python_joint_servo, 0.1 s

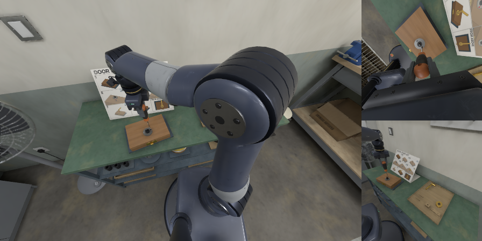R joints -51 22 75 0 82 136, 338 343 1032, 0 0 -100, 100 9 0, 31. Torso joints 428. Camera 12 158 1442, 57 3 -82, 6 -100 0
arm.servo_j([-0.890, 0.393, 1.315, -0.003, 1.432, 2.371])
arm.gripper.move(0.031)
torso.move(0.428)

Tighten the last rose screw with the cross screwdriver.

arm.servo_j([-0.889, 0.399, 1.314, 0.001, 1.431, 2.857])
arm.gripper.move(0.022)
